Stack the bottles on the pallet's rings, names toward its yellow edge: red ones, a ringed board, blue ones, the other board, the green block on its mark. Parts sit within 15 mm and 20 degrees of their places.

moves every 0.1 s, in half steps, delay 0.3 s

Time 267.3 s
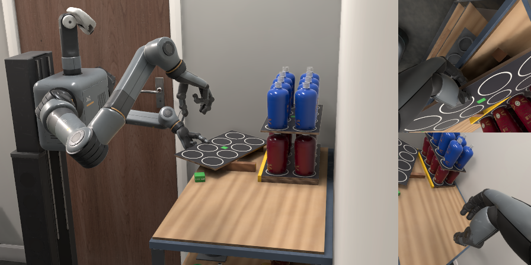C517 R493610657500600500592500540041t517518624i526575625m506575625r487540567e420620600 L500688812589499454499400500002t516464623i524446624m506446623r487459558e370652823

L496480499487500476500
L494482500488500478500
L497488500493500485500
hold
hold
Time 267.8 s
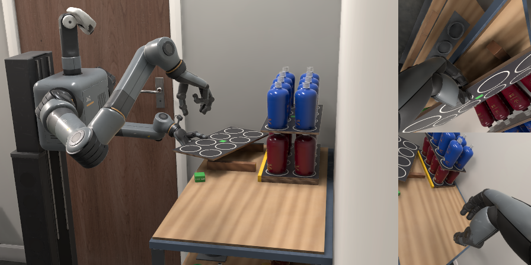C517 R493610657500600500592500540041t517518624i526575625m506575625r487540567e420620600 L499683812586475456478403511002t517464624i524446624m506446623r487458557e367662810

hold
hold
L500496497m500511496r500499499
hold
L500496497
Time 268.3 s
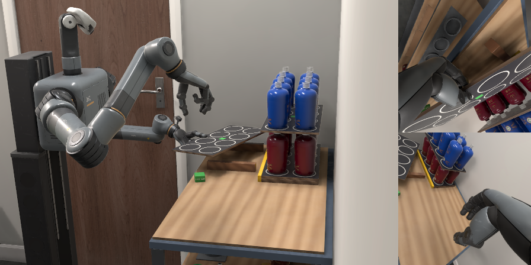C517 R493610657500600500592500540041t517518624i526575625m506575625r487540567e420620600 L499682812586473456476404512002t517464624i524446624m506446623r487458557e367663809

hold
hold
L494482497
L491462497499498499500
L486438497500496500500
L482418496500494500500
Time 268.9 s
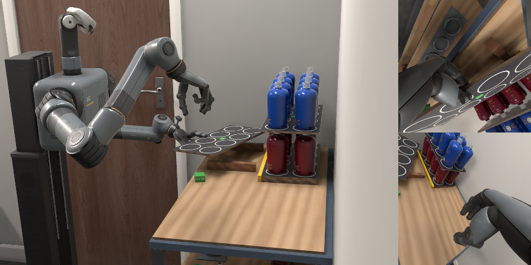C517 R493610657500600500592500540041t517518624i526575625m506575625r487540567e420620600 L499682812586473456476404512002t517464624i524446624m506446623r486457556e366662810

L480408495501492499500
L482406493501492499500
L484404493500492500500
L487404493500490500500e482452524
L489402492500490500500e492476511
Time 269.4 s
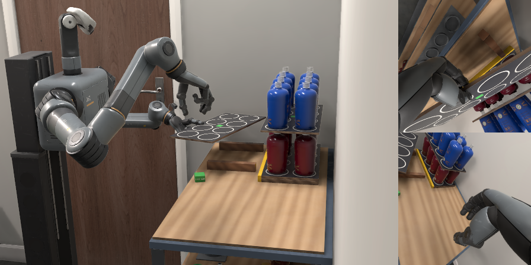C517 R493610657500600500592500540041t517518624i526575625m506575625r487540567e420620600 L494662811588475460477403510002t517464624i524446624m506446623r486457556e359650817

L490402490500492500500e503502500
L494404489500492500500e517514503
L498406487501490499500e527504515
L504406484500488497500e530482532
L510406481499486499500e537460548
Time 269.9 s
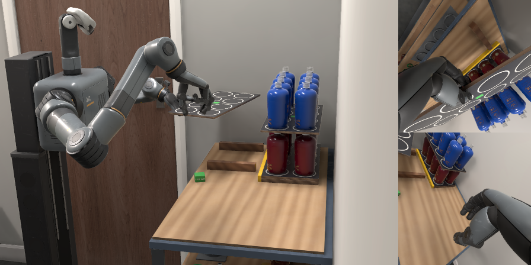C517 R493610657500600500592500540041t517518624i526575625m506575625r487540567e420620600 L491636809592478468479402507002t517464624i524446624m506446623r486457556e358643821

L519412477499486499500e555450556
L534416471500486497500e573442560
L550428468500486497500t506463481m500510496e591432558
L563440467500486497500e603424549
L572452464500486497500
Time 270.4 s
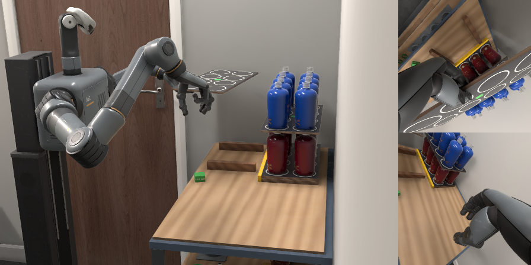C517 R493610658500600500592500540041t517518624i526575625m506575625r487540567e420620600 L494611803595480478480402504002t517464624i524446624m506446623r486457556e371631835

L579460465500488497500
L583474469500492497500
L586482472500494497500
L587490473500494497500e579408485
L587494476
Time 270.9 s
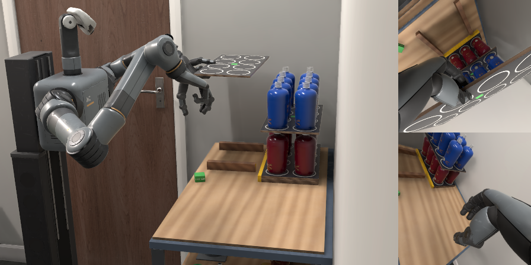C517 R493610657500600500592500540041t517518624i526575625m506575625r487540567e420620600 L514597794597480490480402501002t517464624i524446624m506446623r486457556e400608844

L589500477499498499500
L589504480499498499500
L590508482500498497500
L590510482500498497500
L587514482501498499500e568450435
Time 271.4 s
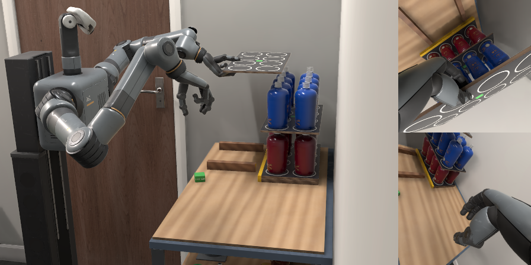C517 R493610657500600500592500540041t517518624i526575625m506575625r487540567e420620600 L538595786598480493480402501002t517464624i524446624m506446623r486457556e420584836

L586518483501498499500
L568526488500498500500t507463480
L547528495
L523526502500500500500
L504518507500500500500
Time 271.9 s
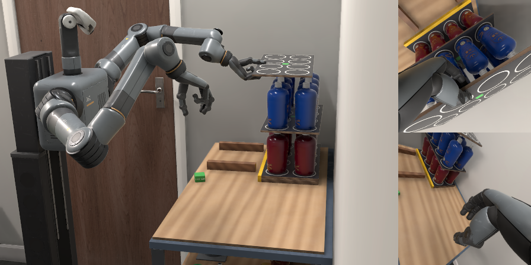C517 R493610657500600500592500540041t517518624i526575625m506575625r487540567e420620600 L563599779598480495480402500002t517464624i524446624m506445623r486457556e438570818

L496512507
L497506506501500499500
L500502503
hold
hold
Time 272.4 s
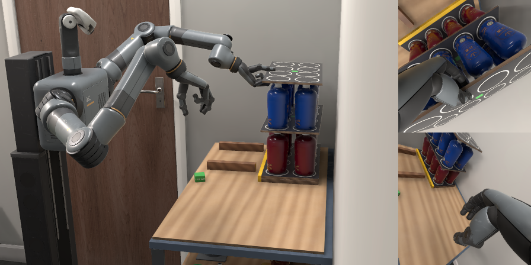C517 R493610658500600500592500540041t517518624i526575625m506575625r487540567e420620600 L567605778598482495482402500002t517464624i524446624m506446623r486457556e441570815

L499498501t506462479m500509496
hold
hold
hold
L499498501
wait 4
L497502500500500500500t504471487i499511495m500507498
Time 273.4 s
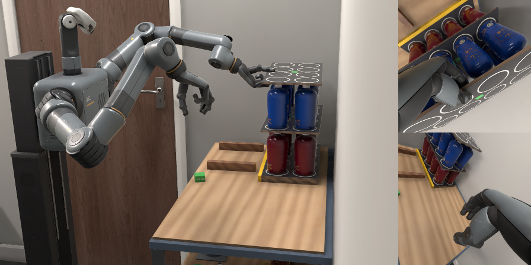C517 R493610657500600500592500540041t517518624i526575625m506575625r487540567e420620600 L567605779598482495482402499002t517464623i524445624m506445623r486457556e441570815

Lt501490497i500504499m500502500
Lt500501500i500499500m500499500
L500498500t500501500i500499500
Lt500501500i500498500m500498500
Lt500502500i500498500m500498500
Lt500506500i500495500m500495500r500501502
Li501492500m500491500r500502506
